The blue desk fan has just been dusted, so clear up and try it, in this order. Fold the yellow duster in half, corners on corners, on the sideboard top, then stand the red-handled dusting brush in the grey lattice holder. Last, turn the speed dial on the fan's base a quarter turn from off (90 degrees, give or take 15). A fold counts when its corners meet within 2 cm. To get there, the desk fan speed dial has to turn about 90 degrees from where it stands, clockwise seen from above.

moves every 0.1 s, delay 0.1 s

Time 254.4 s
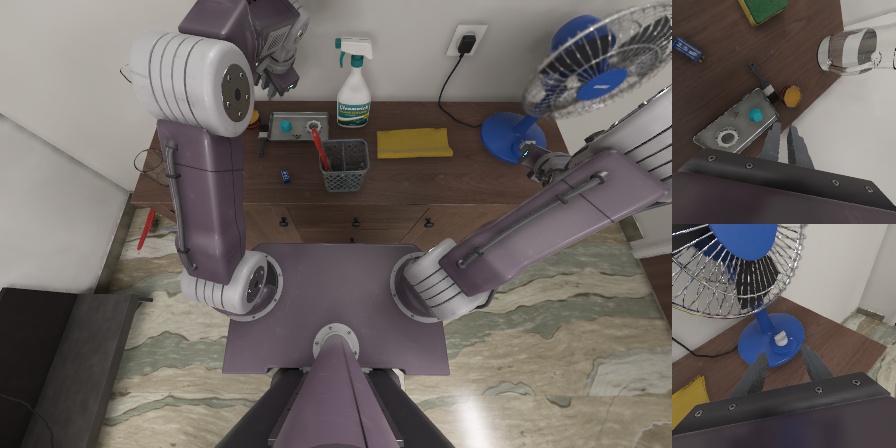C569 R639637353544559568584500445055e579544285 L455619392464584540444446562014e464546305

hold
hold
hold
hold
hold
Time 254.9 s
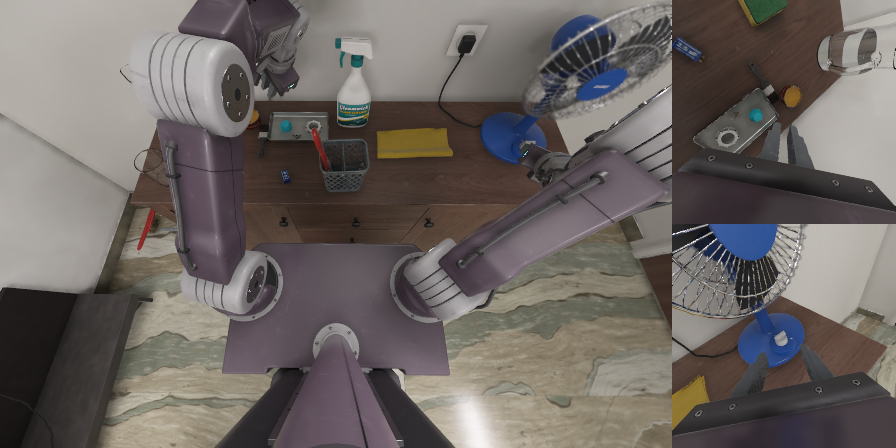C569 R639637353544559568584500445055e579544285 L455619392464584540444446562014e464546305

hold
hold
hold
hold
hold
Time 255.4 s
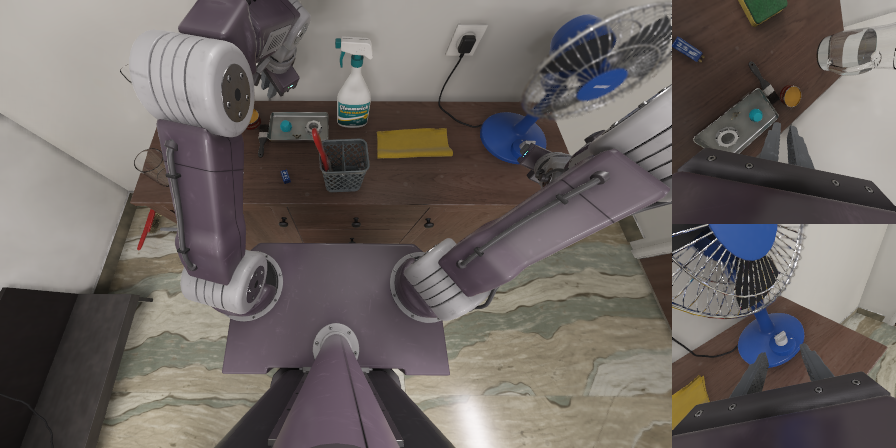C569 R639637353544559568584500445055e579544285 L455619392464584540444446562014e464546305

done
